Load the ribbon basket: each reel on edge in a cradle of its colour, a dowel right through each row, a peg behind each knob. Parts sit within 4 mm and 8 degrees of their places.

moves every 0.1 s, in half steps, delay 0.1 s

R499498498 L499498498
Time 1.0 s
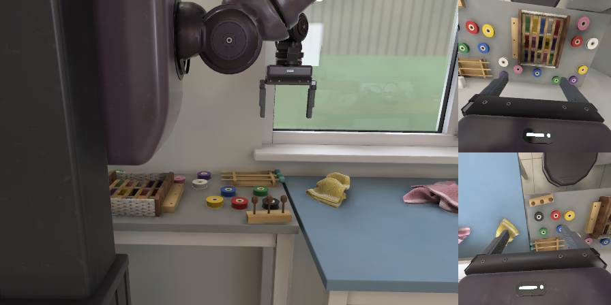C515 R537529456500600500400500501110e558441385 L434526495500600500400500501110e376446448

R499492498 L497494497
R499480498e498480506 L497480497e504484501
R497464497e498464506 L497464497e504466501
R497452495e498456506 L497452497e504458501
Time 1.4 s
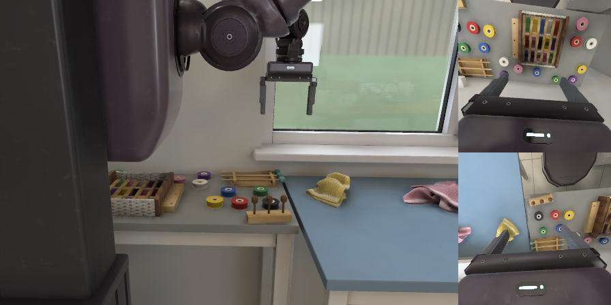C515 R538526456500600500400500501110e558439385 L434523495500600500400500501110e376445448

R497448495e497456503 L497450497e506458502
R499454498e498456506 L499454498e506460502
R499458498e498458508 L499458498e506462502
R499464498e500460508 L499464498e505464504
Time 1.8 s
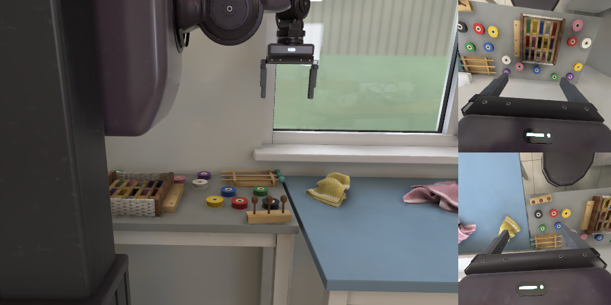C515 R538516456500600500400500501110e558430385 L434513495500600500400500501110e376435447

R499476498e503468511 L499478498e503472505
hold
hold
hold
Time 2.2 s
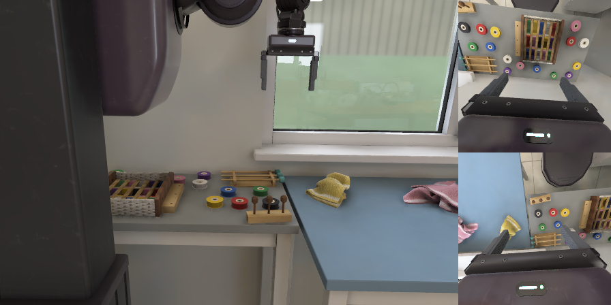C515 R538512456500600500400500501110e559423386 L434509495500600500400500501110e376429448

hold
R497496497
hold
R499500498502498501500
R502502499503494503500
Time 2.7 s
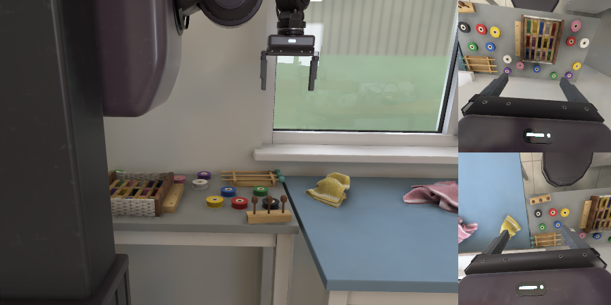C515 R537512456500600500400500501110e559424385 L434509495500600500400500501110e376429448

R504506499502492507500
R506510502504488509500
R506514502507482510500
R505518504511478513500
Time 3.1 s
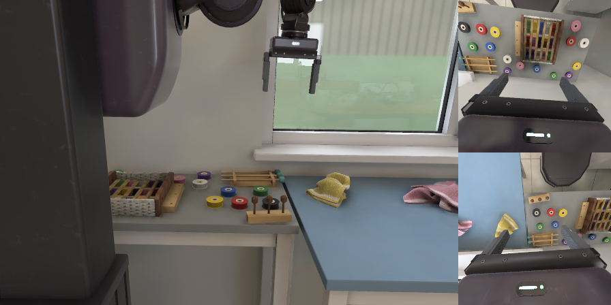C515 R539514456495600502400495494110e561426384 L434509495500600500400500501110e376429448

R501524504512474516500e527544487 L497498497
R498530506514470516500e528552489
R493534509516466517500e527558491
R484540512518460517500e528566495
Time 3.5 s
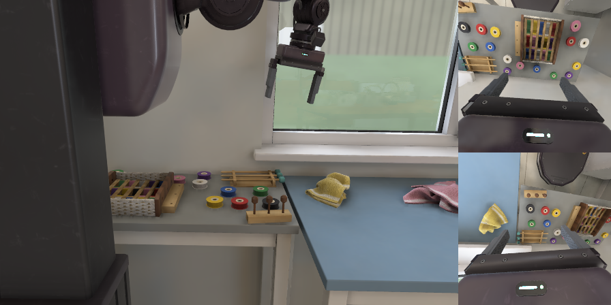C515 R540519458482598509405485474110e566436379 L434509495500600500400500501110e376429448

R475544516522456519500e525568501
R464548519524452517500e523572506
R452550522529448516500e520578516
R439552524531444515500e518582524
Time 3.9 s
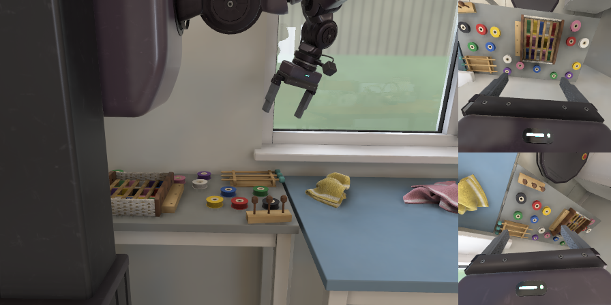C515 R535530462465592515422480441110e571450378 L434509495500600500400500501110e376429448

R426552527534440512500e513578537
R417550529537436510500e505574549
R409544527540434507500e499568554
R404540523540434505500e496564559
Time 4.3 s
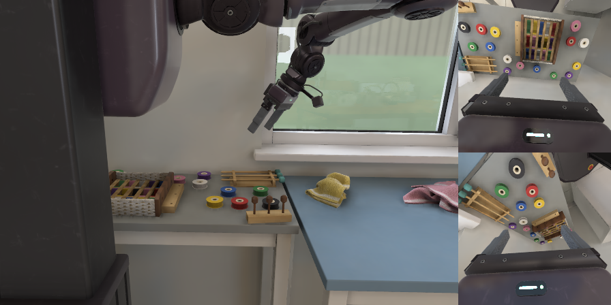C515 R519542469448584517459493409110e574467385 L434509495500600500400500501110e376429448

R403538521541432501500e489550568
R403534519544432500500e484538570
R407530513544432498500e480530571
R413530507543434493500e476516576
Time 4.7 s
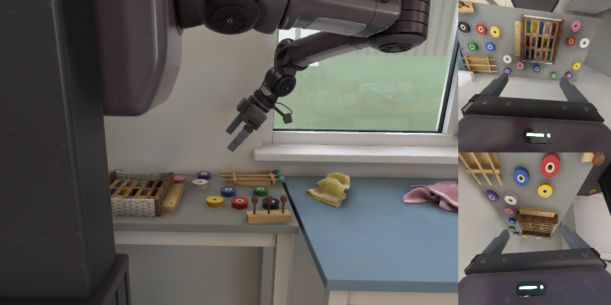C515 R498551475438578513510523403110e572478399 L434509495500600500400500501110e376429448

R422526505542436491500e473508573
R435524503540438490500e473502567
R446524501536440489500e469496566
R458522503534446489500e471486558
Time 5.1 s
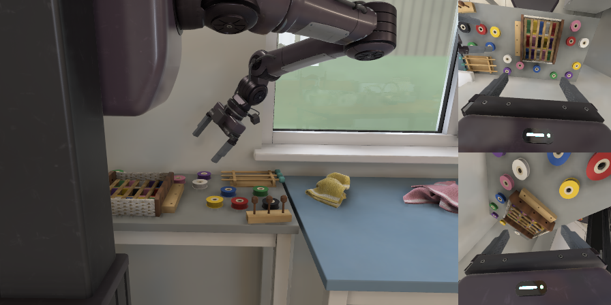C515 R481557477438578506555548432110e567480415 L434509495500600500400500501110e376429448

R466520501532450490500e470484554
R477518502528456489500e472486546
R481516501524462488500e475480539
R489514501520468489500e476484535
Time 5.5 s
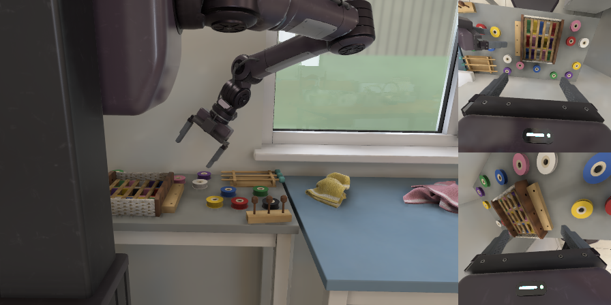C515 R473562478444583502579554471110e561476426 L434509495500600500400500501110e376429448

R493508502517474492500e483490524
R496506501512482495500e486490521
R496502499507488496500
R498500499
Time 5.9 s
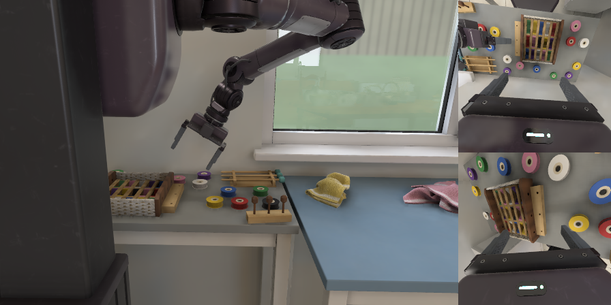C515 R472565479449586501586551495110e558473431 L434509495500600500400500501110e376429448

hold
R499498498
hold
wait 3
R497496495
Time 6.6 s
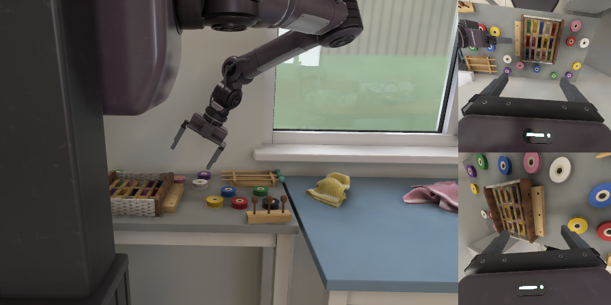C515 R472565479450586501586550498110e557473431 L434509495500600500400500501110e376429448

hold
R497498497
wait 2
R499498498500500500460 L482522491500510500460e489500495
R499498498500500500460 L463548483500520500460e471504494
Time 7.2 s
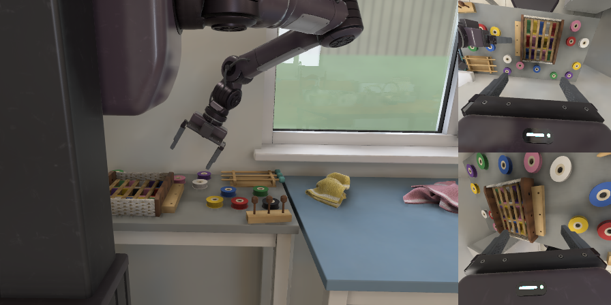C515 R472565479450586501586550498110e557473431 L434509495500600500400500501110e376429448

R497498497500500500460 L450564478501526498460e457516498
R496498499 L444574476501528498500e449530504
R498498499501500498460 L442580476500530500500e450538507
R499498498501500498460 L444578478500532500465e457534505
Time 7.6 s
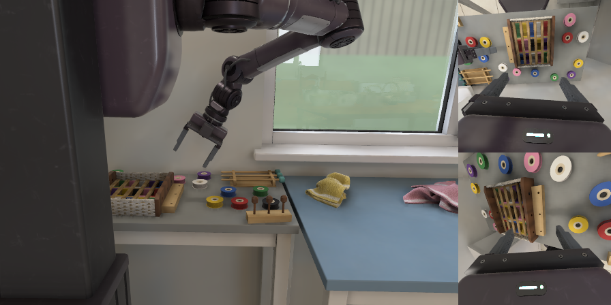C515 R472565478450586501586550498082e557473431 L424523491500600500402500519104e366432447

R499500498500500500468 L446576477500532500500
L445576474500530500500
L445578474502530501500
L444578476500532500500e455550498
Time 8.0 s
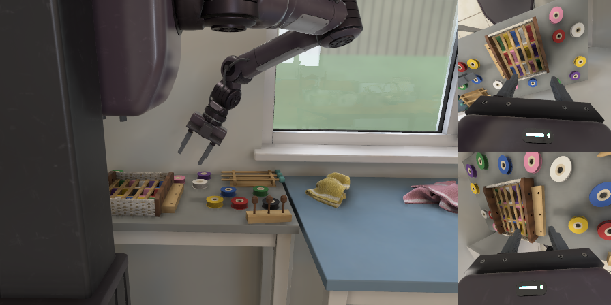C515 R471565479450587501587550498050e557473431 L412540486500600500410500543069e356439447

L444578476500532500500e453562497
L444578476500530500500e452564493
L444576476500530500500e455566490
L446576477500532500500e462564487
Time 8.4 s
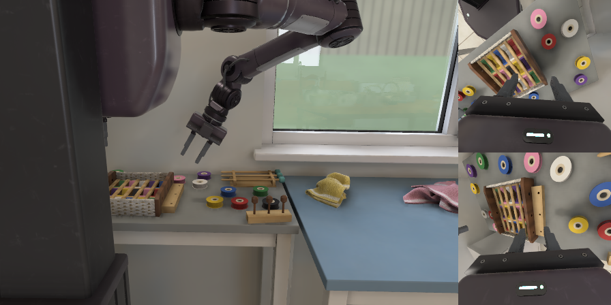C515 R471565479450587501587550498038e557473431 L400558482500600500423500563069e346451446

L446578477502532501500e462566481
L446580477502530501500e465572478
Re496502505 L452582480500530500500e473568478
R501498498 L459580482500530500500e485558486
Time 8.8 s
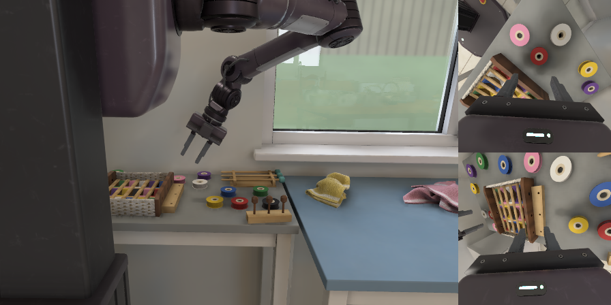C515 R471565479450587501587550498038e557473431 L388576477500600500440500580069e336466441

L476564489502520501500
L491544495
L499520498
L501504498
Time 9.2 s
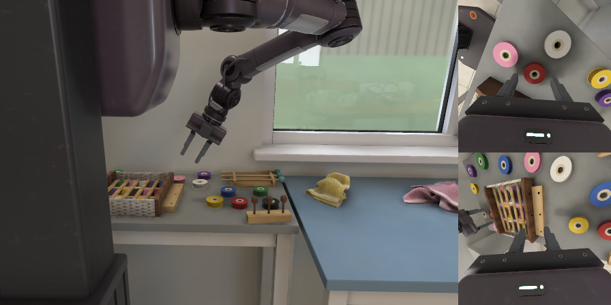C515 R471565479450587501587550498038e557473431 L382591475500600500452500588069e335475439

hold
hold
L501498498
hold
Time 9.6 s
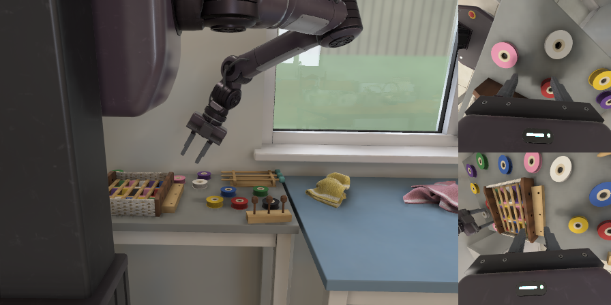C515 R471565479450587501587550498038e557473431 L382591475500600500452500588069e335476440

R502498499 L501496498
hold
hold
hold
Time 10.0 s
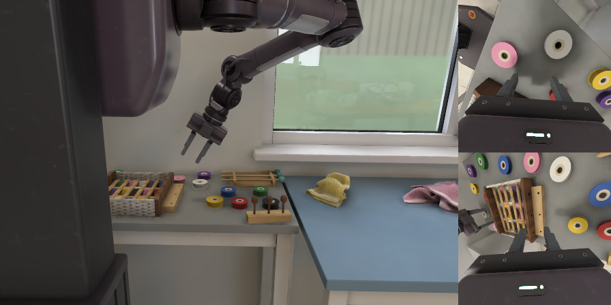C515 R472565479450587501587550498038e557473431 L382591475500600500452500588069e335476439

L504496514500510500500
L506492531500522500500
R501500498 L509488542500528500500
L509486548500530500500
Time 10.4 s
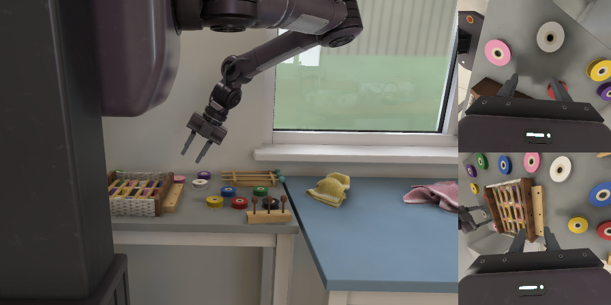C515 R472565479450587501587550498038e557473431 L383590479500600500462500592069e337475441

L510488553500532500500
L510492553500534500500e543492533
L509498550500534500500e547494534
L508504546500532500500
